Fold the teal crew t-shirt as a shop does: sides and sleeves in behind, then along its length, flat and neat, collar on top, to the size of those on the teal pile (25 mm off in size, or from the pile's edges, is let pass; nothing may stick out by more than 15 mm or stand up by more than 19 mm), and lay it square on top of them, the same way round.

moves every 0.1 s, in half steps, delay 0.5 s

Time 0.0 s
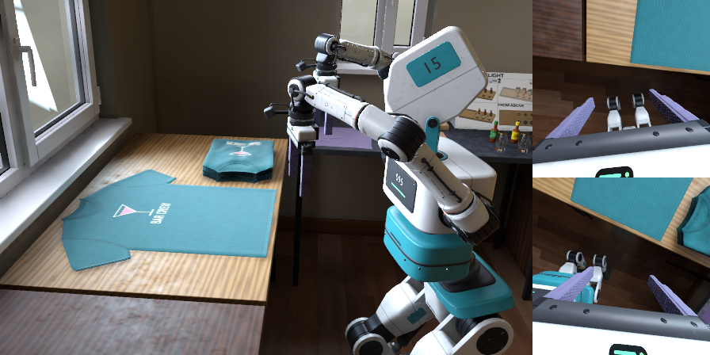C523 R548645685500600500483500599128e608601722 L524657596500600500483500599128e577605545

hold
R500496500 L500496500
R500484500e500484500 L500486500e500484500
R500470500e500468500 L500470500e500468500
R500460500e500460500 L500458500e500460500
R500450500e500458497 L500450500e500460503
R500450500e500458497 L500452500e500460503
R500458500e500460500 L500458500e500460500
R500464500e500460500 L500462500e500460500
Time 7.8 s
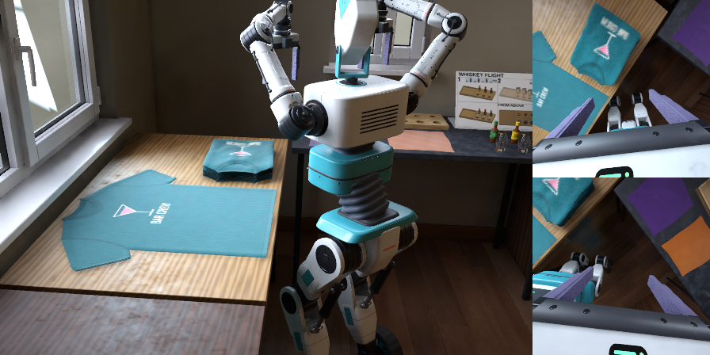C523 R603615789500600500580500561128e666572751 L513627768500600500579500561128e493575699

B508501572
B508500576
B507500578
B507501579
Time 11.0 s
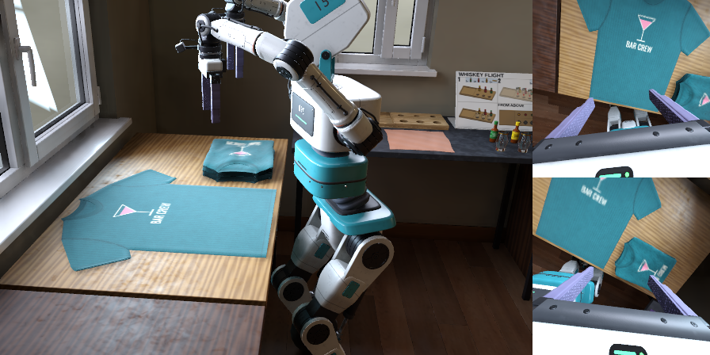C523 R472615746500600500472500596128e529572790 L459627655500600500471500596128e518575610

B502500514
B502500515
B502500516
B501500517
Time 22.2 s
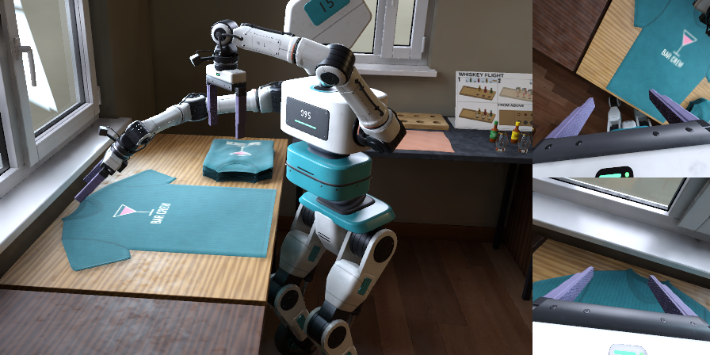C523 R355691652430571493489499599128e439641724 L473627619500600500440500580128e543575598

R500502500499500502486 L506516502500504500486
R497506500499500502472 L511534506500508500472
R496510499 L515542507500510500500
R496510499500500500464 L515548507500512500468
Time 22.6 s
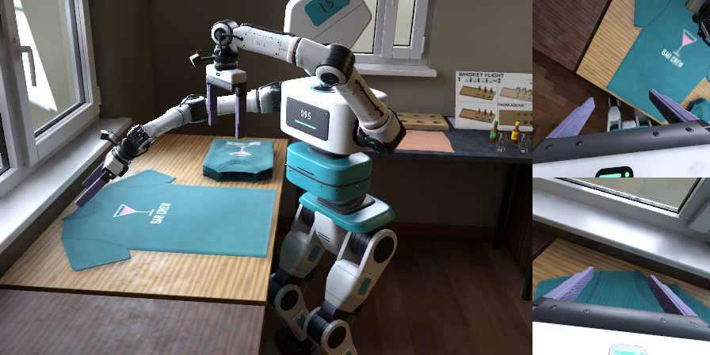C523 R356692647429570490486500599128e439641721 L473627619500600500440500580128e543575598

R496510499 L516554508500514500500e509506479
R496512499500500500486 L518558510500514500486e509506479
R496514499 L521562512500514500500e508510478
R493514499500500500485 L524568512501516498486e505514478
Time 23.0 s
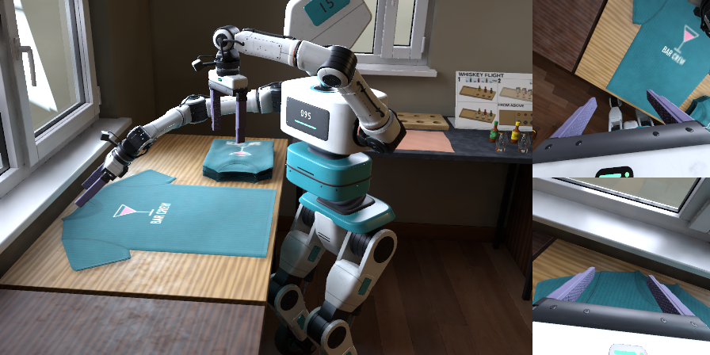C523 R355693647428569490486500599111e439642721 L475632620500600500444500583107e544576596

R493514499 L524572512500518500500e502516478
R493514499499500502500 L524574512500518500500e499518479
R493514496 L524576512500518500500e495518481
R493514496 L524576515500518500500e493520484
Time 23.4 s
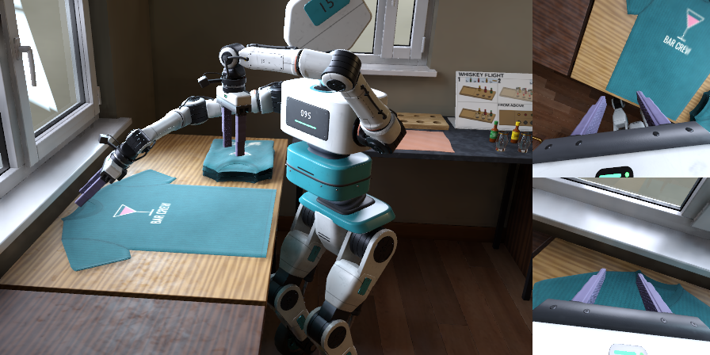C523 R354695647428569490486500599072e439643720 L479644622500600500453500588072e546577591

R493514499500500503500 L525576513501520498500e490522487
R493516499 L525578513501520498500e489522488
R493516499 L525576513502518501500
R493514499 L525574513500518500500
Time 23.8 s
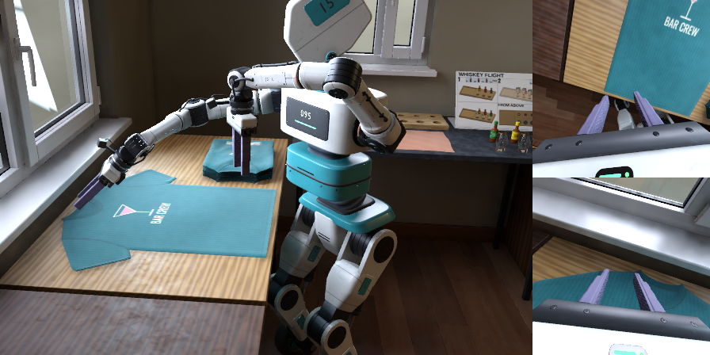C523 R353698647428569489486500599057e439644719 L484661625500600500465500594058e547581586

R494512498 L523572514500518500500
R494514498 L521570512500516500500e479520503
R493514499 L522564511500516500500
R493512499499500502500 L521558509500514500500
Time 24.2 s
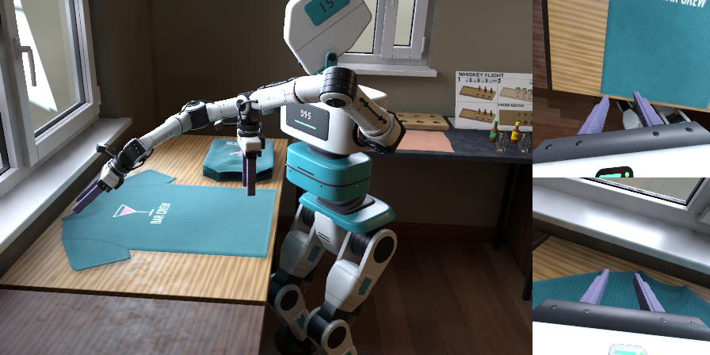C523 R351702647427568489486500599057e440646717 L490679628500600500480500598058e544585583

R496510499 L518554510500512500500
R496510499 L515550510500512500500
R496508499 L513544506500512500500
R496506499502500501500 L513536506502510501500
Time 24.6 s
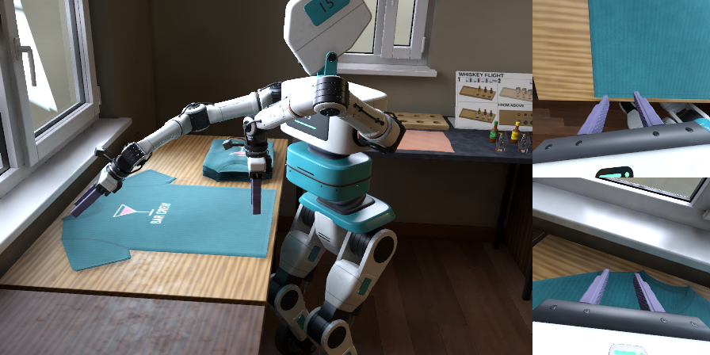C523 R350705646427568489486500599057e441647715 L495695631500600500493500600058e540591582

L507520504
R500500500
hold
hold
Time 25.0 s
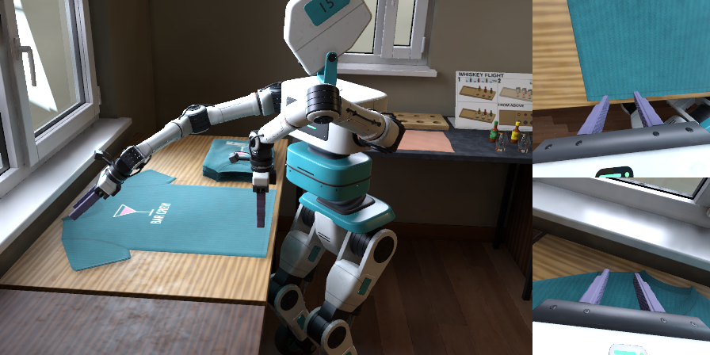C523 R348707646427567489486501599057e441648714 L499707633500600500503500600058e535596583

hold
R497508500 L500508500
R496516499 L501516498
R493522496 L501520496500502500500e492506506
R490522497500502500500 L501522496
R490524500 L503524497
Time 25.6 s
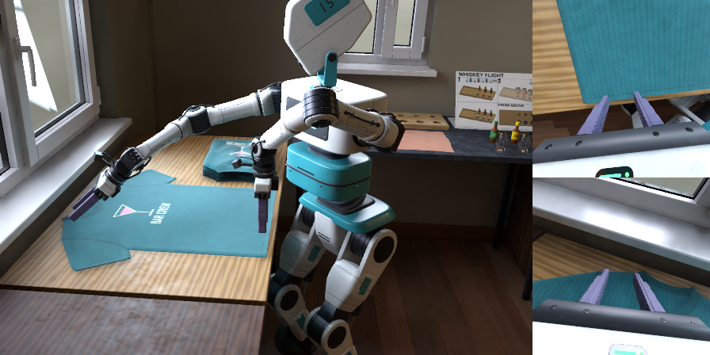C523 R348708646426567489486500599057e441649713 L500710634500600500507500600058e534598583

R491526498 L503526497500502500500
R491522498 L501522498
R494516498499502502500 L501516498
R497508500 L501508498
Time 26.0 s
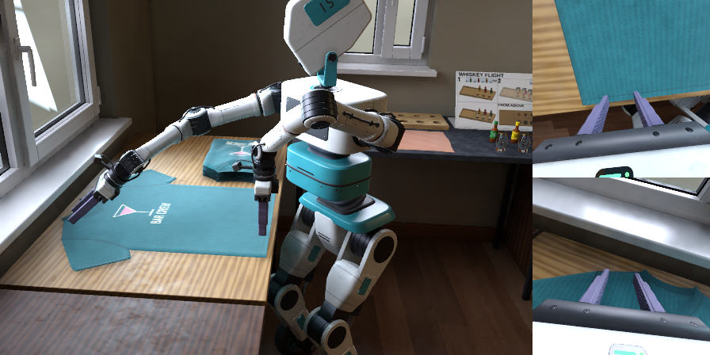C523 R347711645426567489486500599057e442650710 L500713633500600500507500600058e533600584

R499502502500500500500
R499500502
L500500500
hold
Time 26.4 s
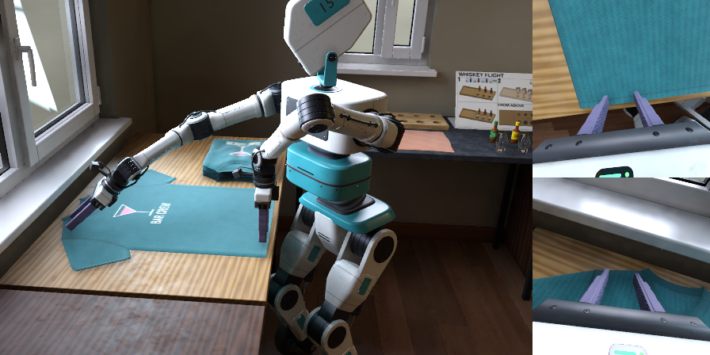C523 R345716645426567490487500599057e444652705 L501718633500600500508500600058e531602584

L500502500
L500504500
L500506500
L500506500
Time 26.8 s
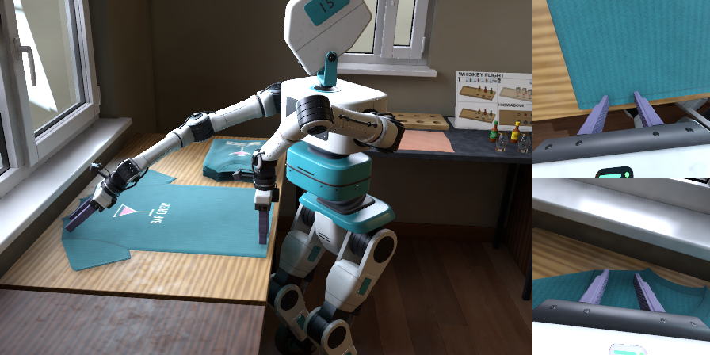C523 R344717645426567490487500599057e444653704 L501720633500600500508500600058e531603584

L500504500
L500504500
hold
hold
L500504500
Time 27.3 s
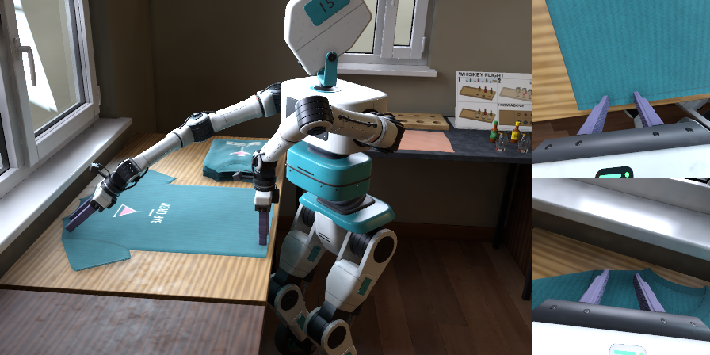C523 R344717645426567490487500599057e444653704 L501720633500600500508500600058e530604584

hold
hold
L500504500500500500494
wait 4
L500506500
L500504500500500500494
hold
L500506500500500500494
hold
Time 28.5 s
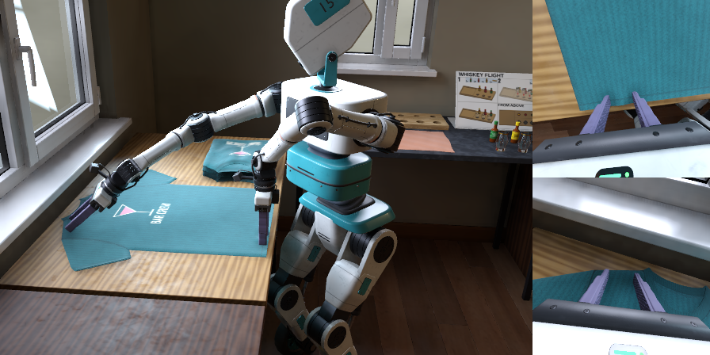C523 R344717645426567490487500599057e444653704 L501721633500600500508500600052e530604584

L501504498500500500494
hold
L501504498498500499494
hold
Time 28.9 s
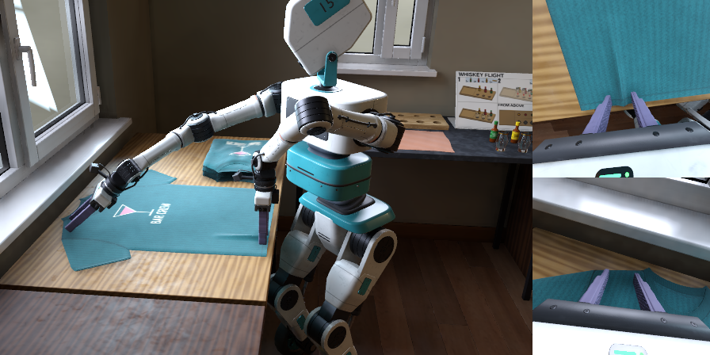C523 R344717645426567490487500599057e444653704 L501721633500600500508500600046e530604584

L500506500500500500494
hold
L503506500500500500494
hold
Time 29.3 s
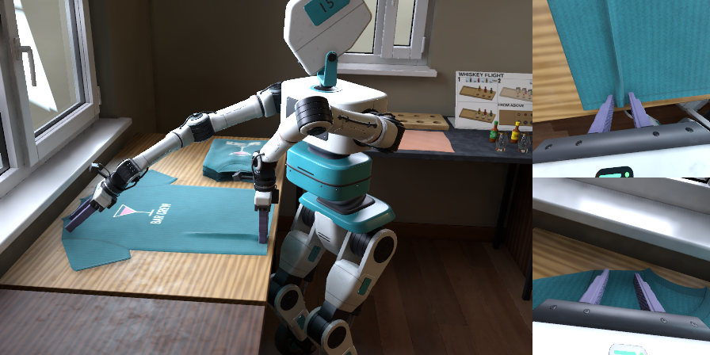C523 R344717645426567490487500599057e444653704 L501721633500600500508500600035e530604584

L501504498500500500494
hold
L501506498500500500496
hold
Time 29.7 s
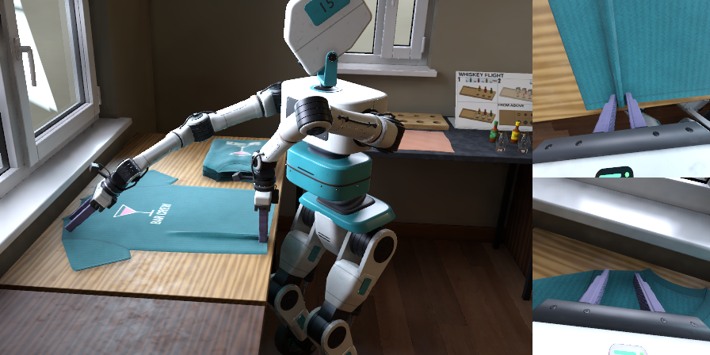C523 R344717645426567490487500599057e444653704 L500721633500600500508500600023e530604584

L503506500
hold
hold
hold
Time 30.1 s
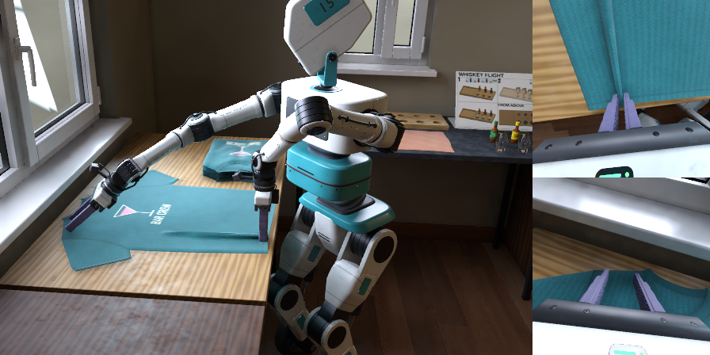C523 R344717645426567490487500599057e444653704 L500721633500600500508500600012e530604584

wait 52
R501502498500500500504
R501504498500500500508
hold
R500504500501500498500
hold
hold
hold
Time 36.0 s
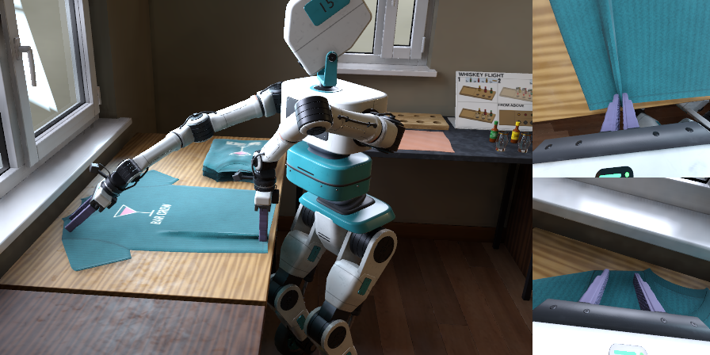C523 R344717645426567490487500599057e444653704 L500721633499600500508500600008e530604584

hold
hold
hold
R500504500
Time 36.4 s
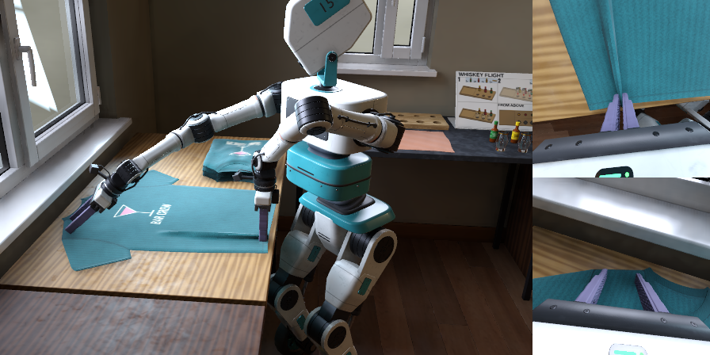C523 R344718645427567491487500599065e445653703 L500721633499600500508500600008e530604584

R500506500
R500506500
R500506500
hold
R500506500
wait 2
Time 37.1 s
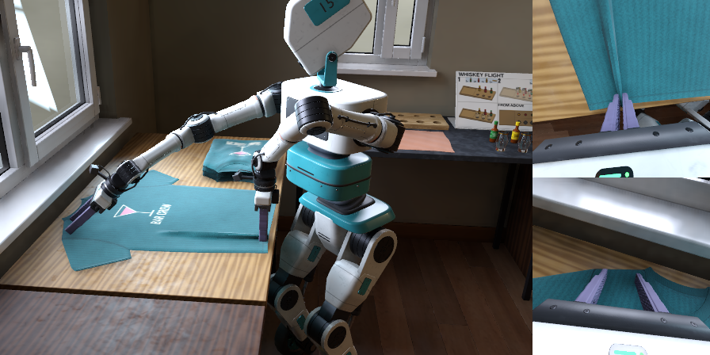C523 R345718645427567491487500599065e445653703 L500721633499600500508500600008e530604584

R500508500
R500508500500500500492
hold
hold
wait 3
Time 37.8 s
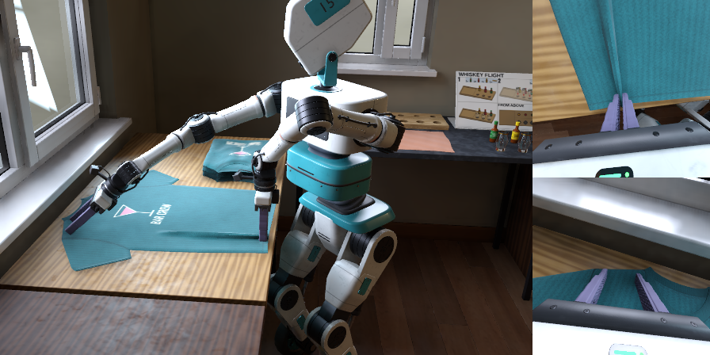C523 R344719645426567491487500599065e445653703 L500721633499600500508500600008e530604584

R500508500500500497493
hold
hold
hold
R500506500500500500493
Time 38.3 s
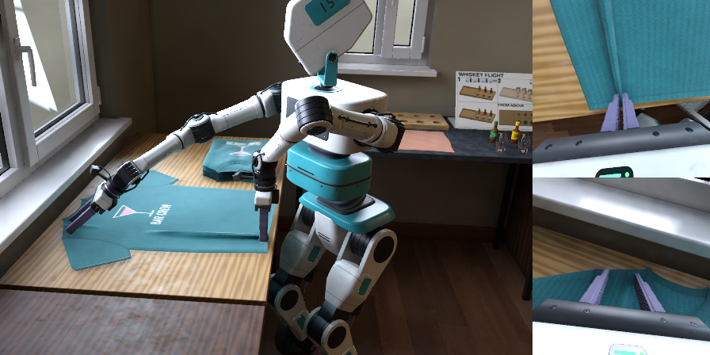C523 R344719645426566491487500599057e445654703 L500721633499600500508500600008e530604584

hold
R500508503
hold
hold
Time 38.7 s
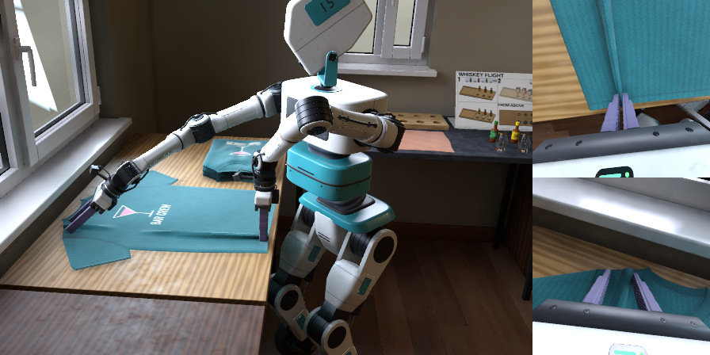C523 R344719645426567491487500599051e445653702 L500721633499600500508500600008e530604584

hold
hold
hold
hold
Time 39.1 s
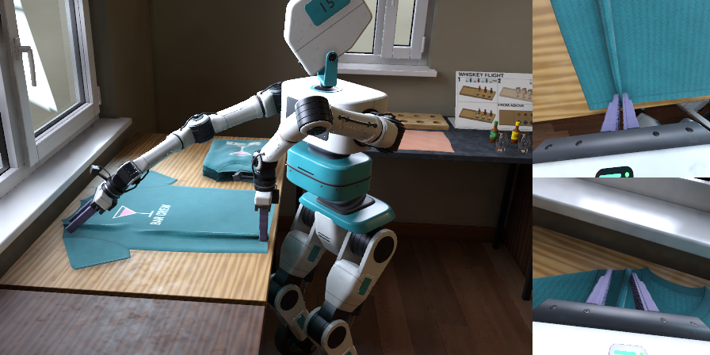C523 R345719645426566490487500599044e445654703 L500721633499600500508500600007e530604584

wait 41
R499508502501502498492
hold
hold
hold
hold
hold
R500508503500500497493
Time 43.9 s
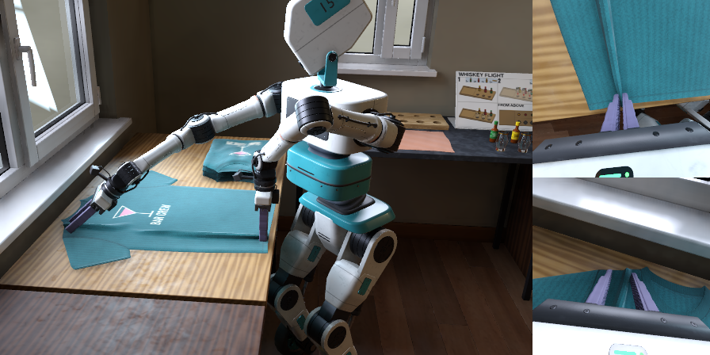C523 R344719645426566491488500599044e445654702 L500721633499600500508500600007e530604584

hold
hold
hold
R500506503500500500492
hold
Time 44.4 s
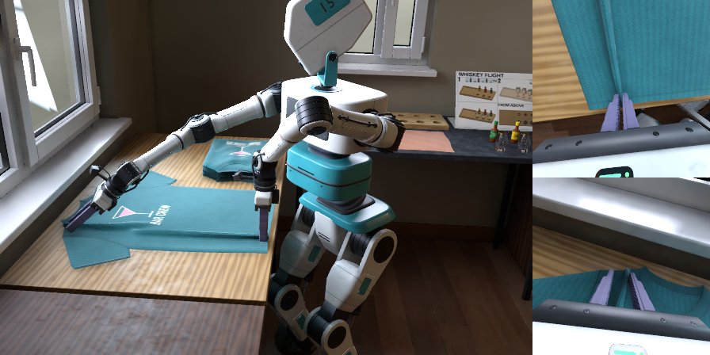C523 R344719645426566491488500599036e445653702 L500721633499600500508500600007e530604584

R499508502
hold
R502508501501500498493
hold
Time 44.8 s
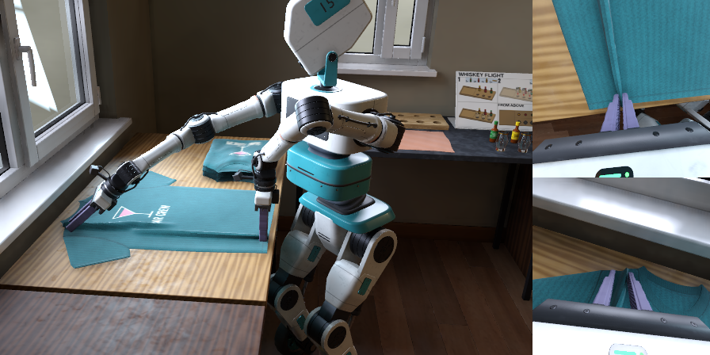C523 R344719645426567491488500599021e445653702 L500721633499600500508500600007e530604584

hold
hold
R499508502500500497494
hold
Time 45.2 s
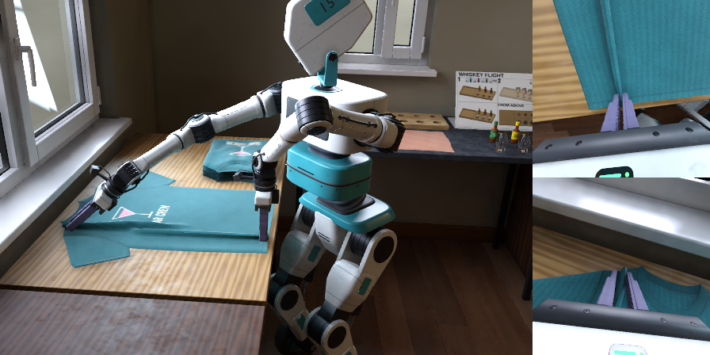C523 R344719645426566491487500599014e445654703 L500721633499600500508500600007e530604584

hold
hold
R500508503500500500495
hold
hold
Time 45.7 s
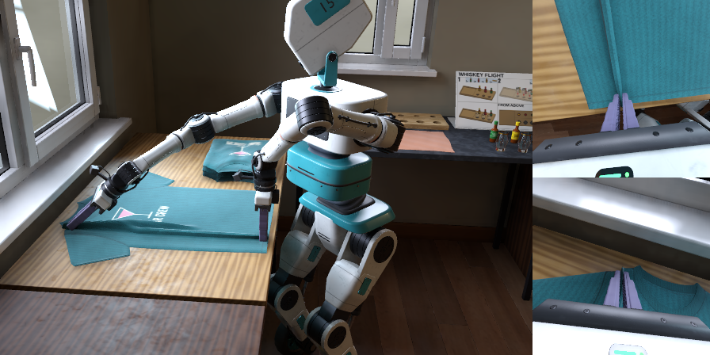C523 R344719645426567490487500599007e445653702 L500721633499600500508500600007e530604584

hold
hold
hold
hold
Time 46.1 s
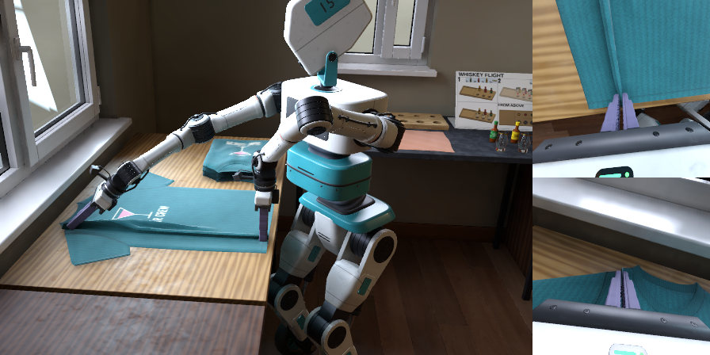C523 R344719645426566490487500599004e445653703 L500721633499600500508500600007e530604584

hold
L500502500
hold
L503504500501500498495
hold
hold
L500502500498500499500
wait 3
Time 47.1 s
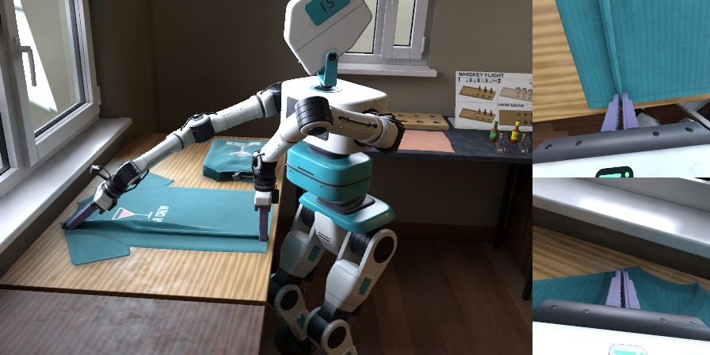C523 R344719645426566490487500599004e445654703 L501721633500600500508500600007e530604584

R500502503500502497500 L500490500
R501494506501502496500 L500478500
R499484507 L500476500
R499476507498502499500 L502476501
R499476507 L500476500498502499500
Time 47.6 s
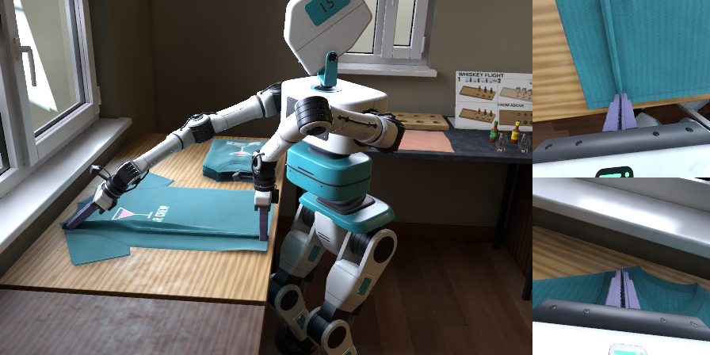C523 R344719645426566490487500599004e445654703 L501721633500600500508500600004e530604584

R498474506498502499500 L498476499497502500500
R496472507497504497500 L498474499497502500500
R497470510497504497500 L500472497497502500500
R500470510497504497500 L498470496496502499500
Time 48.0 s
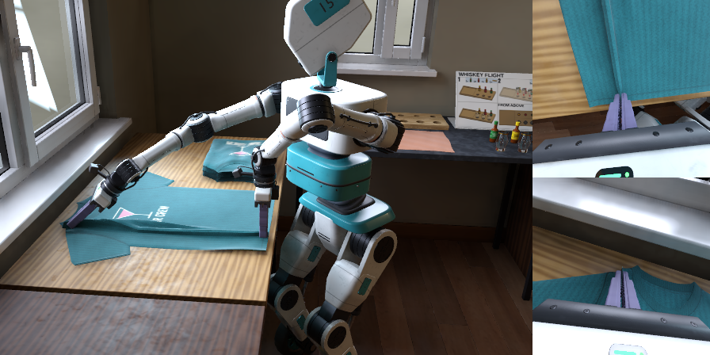C523 R345717646427568491488500599004e444652704 L501717633500600500508500600004e531602583

R498468512496504499500 L498468496496502499500e511476506
R497466513496504499500 L498466493494504501500
R498464512494504498500 L495464493494504501500
R498462512495506496500 L496462492494504501500
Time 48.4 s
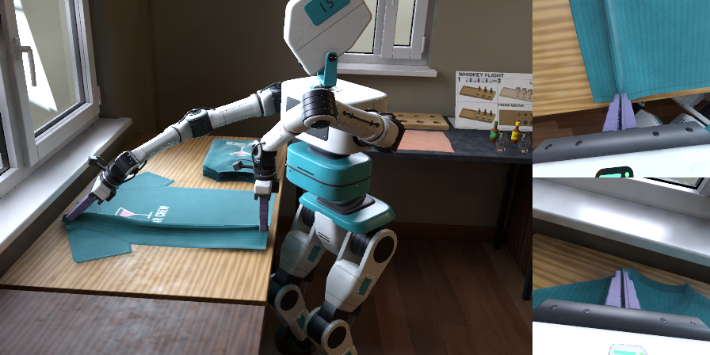C523 R344711647428569492490502600004e443649707 L500711633500600498510502600004e533599583

R497462513495506496500 L496462489494504501500
R497458513493506496500 L495458488494504501500
R497456516493508496500 L493456486492504501500
R496454517493508496500 L493454484492506501500e516472508
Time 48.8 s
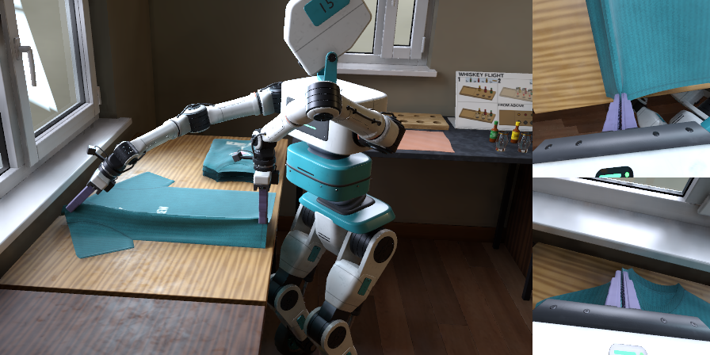C523 R344704650428569492493505600004e441646712 L500704631500600495512505599004e536594584

R497450519490508497500 L491452480489508501500
R497448526488510495500 L486448476489510501500
R495446527488512495500 L482446472487510503500
R494444532487514497500 L481444466485512503500
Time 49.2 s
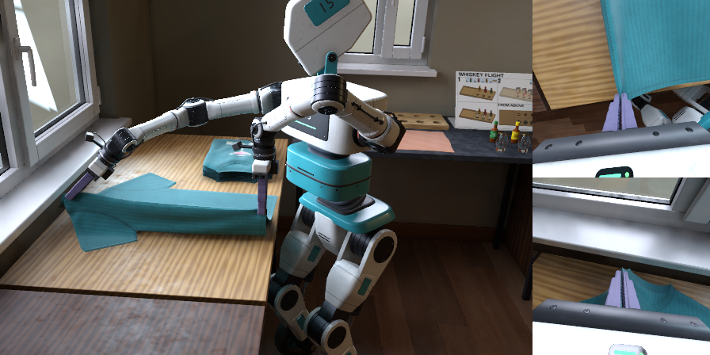C523 R344695653430571492498509600004e440642715 L499695629499600491515509598004e539590584

R498442534484514497500 L480442465485514503500
R498442540483516496500 L475442464483514504500e521476509
R498440540483516496500 L471440460482514506500e521474512
R498440543481516497500 L468438458482516506500e519478508
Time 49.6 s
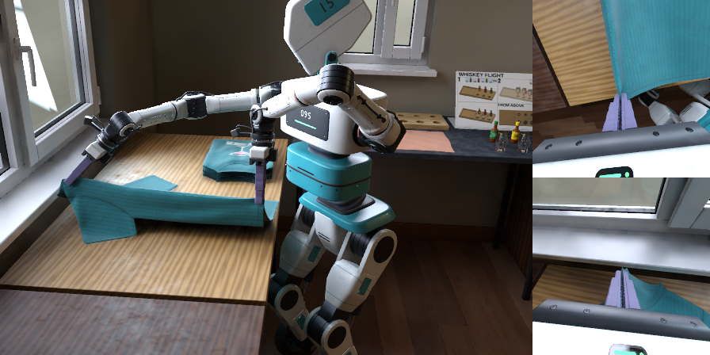C523 R343684657432572491505517598004e439637720 L497684625497599484521517596004e543584585

R500438544481518497500 L466438456482518506500e519482505
R503438544481518497500 L463438457481518507500e516484506
R504438545480518499500 L460438457481516507500e516486506
R506440546480518502500 L458440457482518509500e516488503
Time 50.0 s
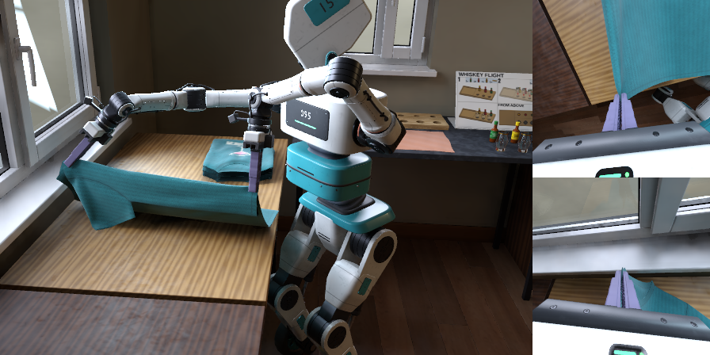C523 R342671665433573490516528595004e438633727 L492671617492596473529528591004e548579586

R506440544480518502500 L458442457482518509500e516490500
R508442540480516502500 L456444459482518509500e513492500
R508446540482516503500 L455444460484516510500e514494499
R509448539483516504500 L455446463485516511500e513496497
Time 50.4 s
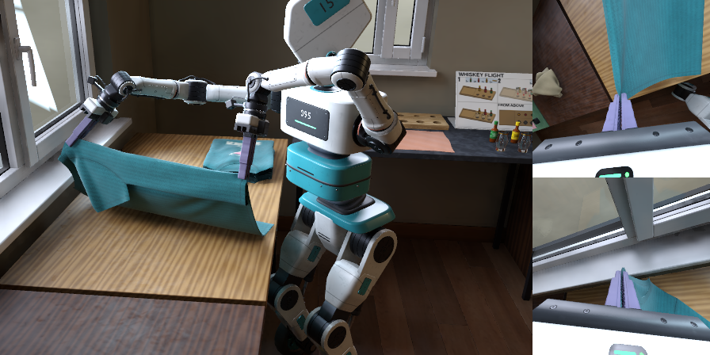C523 R342657675433573488529541587004e438628734 L484657607483591463539541582004e552575588

R511448537485516503500 L454448465485516511500e511498496
R510450535486514504500 L453450463487518510500e508500494
R512452533485514506500 L451452465487518510500e506500492
R514452533485516506500 L451454465488516511500e505502491
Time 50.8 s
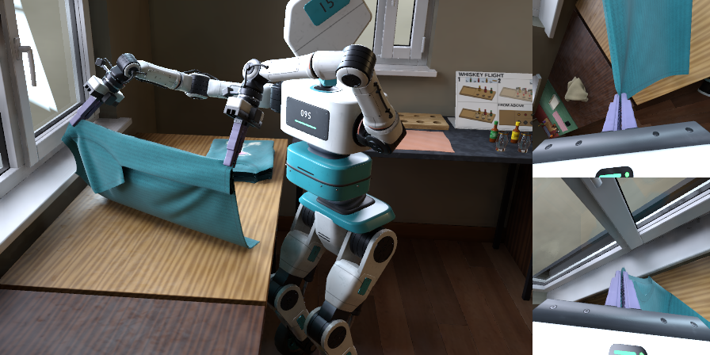C523 R344644684430570486539554575004e440626743 L475644598472584454547553570004e555573588

R516454531485514506500 L450454466488516511500e505506491
R517456527486514507500 L450454466490516512500e502508491
R515456526486514507500 L449456468490516512500e500508490
R516458524488514508500 L447456469489516514500e498508490
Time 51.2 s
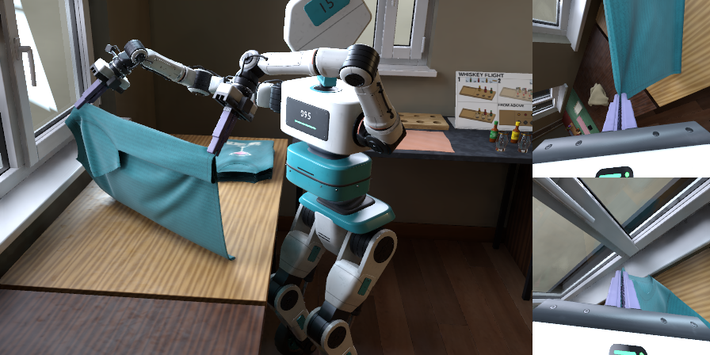C523 R346632693426566486545563563004e442624749 L464632590460577451551564558004e557573587

R518460522488514508500 L446458471490516512500e495510491
R517462520488514508500 L446462471491516511500e492512491
R517462520491512508500 L448462472491516514500e492512491
R519464518491512508500 L448464475491514514500
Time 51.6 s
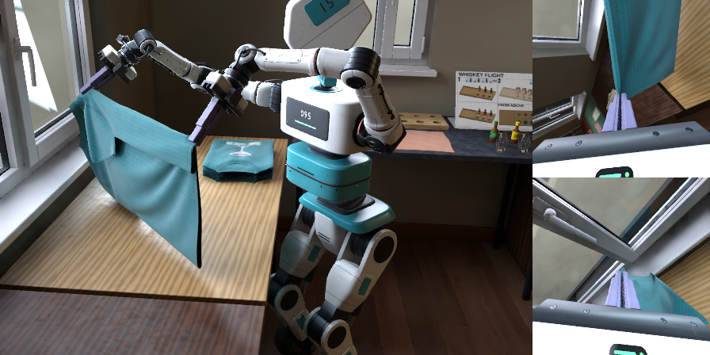C523 R350622700422561487548572550004e444623755 L453622582448569450552572546004e557574585

R520466517491512508500 L449464476493514512500
R517468514491512508500 L449468476494514511500
R518468512492512509500 L451470478494514511500
R519470511492512509500 L451470480493514512500
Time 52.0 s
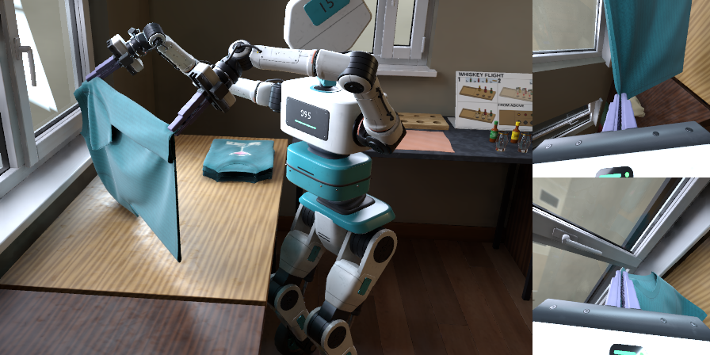C523 R354613705417555491548580537004e446622758 L441613575436561453551579534004e555577583

R518474512492512509500 L454470480495512512500
R516476508494510508500 L456474484497512510500e480514502
R518476507495508506500 L457476486494512511500e479514503
R516476506496508507500 L460478485495510509500e476518504
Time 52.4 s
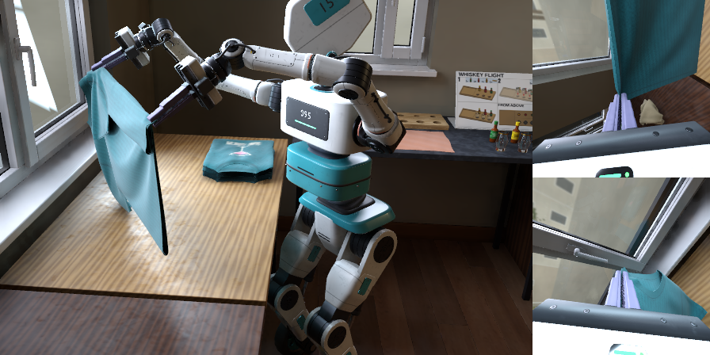C523 R358605708413549495546585527004e447621760 L430605569427553458547585524004e552580582

R516480506496508507500 L462478487497510510500e475520505
R515482504496508507500 L462480489497510510500
R512482505495508506500 L468482492498508509500
R507488504 L481488495
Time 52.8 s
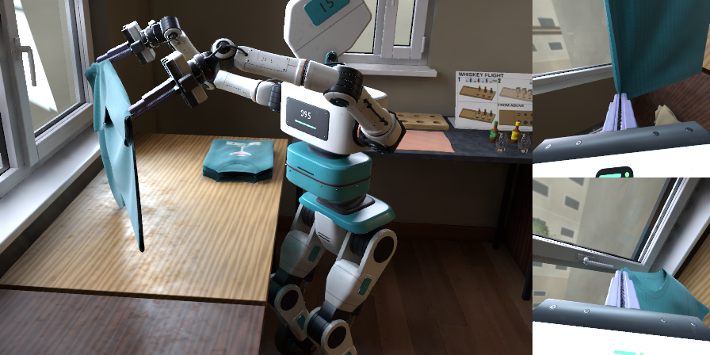C523 R362599711409542500542589519004e447620761 L419599565419546464543589517004e547585582

hold
hold
hold
hold
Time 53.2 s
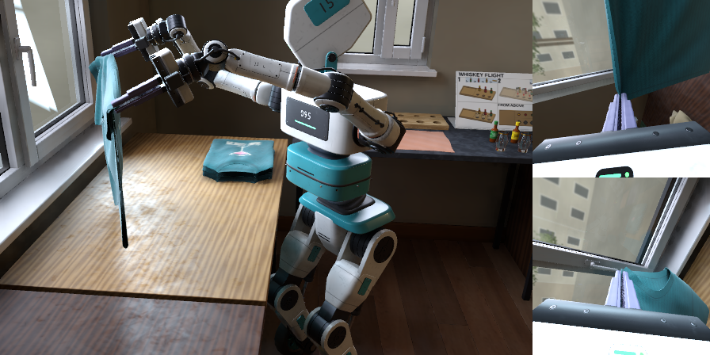C523 R366594712407537504538592514004e447620761 L410594562414540469538592511004e541589583

hold
hold
hold
R500500500
